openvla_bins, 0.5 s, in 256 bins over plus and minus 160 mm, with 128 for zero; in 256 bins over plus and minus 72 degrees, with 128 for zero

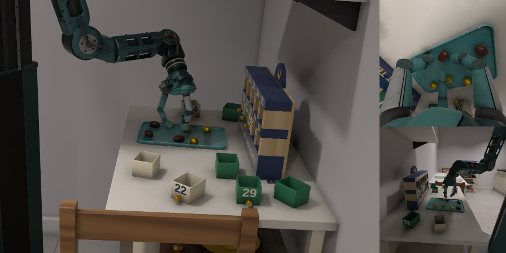R -32 -10 1512, 0 97 25, -55 -21 81, 37, tips 0 -27 153, 23 13 152, -23 13 153. Base. Camera 583, 7 -93 -35

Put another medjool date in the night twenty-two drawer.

126 145 134 128 129 128 65 128 128 128 128 128 128 128 128 128 128 128 128
